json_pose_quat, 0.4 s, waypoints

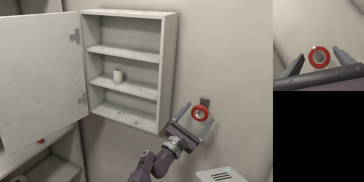R 468 -300 107, 89 -24 38, -9 -92 -37, 88. Camera -221 -417 515, 79 44 -43, 49 -87 1
{"arm": {"position": [0.468, -0.300, 0.107], "rotation": [0.062, -0.523, 0.186, -0.830], "gripper": 0.088}}

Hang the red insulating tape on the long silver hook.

{"arm": {"position": [0.453, -0.299, 0.102], "gripper": 0.110}}
